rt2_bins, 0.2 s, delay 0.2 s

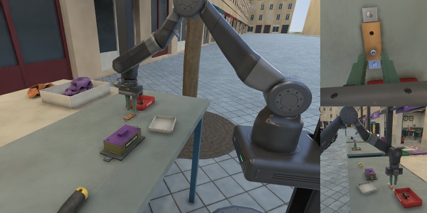R 652 -181 41, 0 0 -100, 96 -27 0, 23. Base. Camera 364 643 404, 16 -91 -38, -99 -17 0

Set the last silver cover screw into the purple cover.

0 128 129 123 128 128 128 202 128 128 128
